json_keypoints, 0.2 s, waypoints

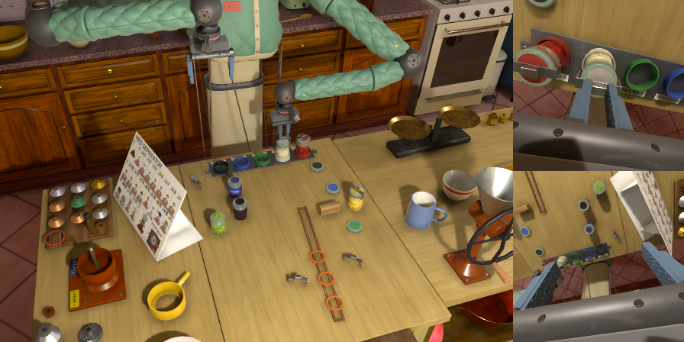R 613 -192 578, 0 0 -100, 0 -100 0, 110. L 354 119 121, 0 0 -100, 6 -100 0, 19. Base. Camera 1899 -335 1297, -74 16 -65, 22 98 0
{"right": {"points": [612.8, -191.7, 698.0, 612.6, -126.8, 578.0, 612.6, -256.8, 578.1]}, "left": {"points": [354.0, 118.7, 241.0, 355.1, 99.4, 121.0, 352.7, 138.7, 121.1]}, "base": [0.0, 0.0, 0.000]}

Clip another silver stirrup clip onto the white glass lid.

{"right": {"points": [613.3, -191.5, 697.9, 613.0, -126.7, 577.8, 612.9, -256.7, 578.0]}, "left": {"points": [354.0, 118.2, 224.1, 354.6, 108.4, 104.1, 353.3, 128.4, 104.1]}}
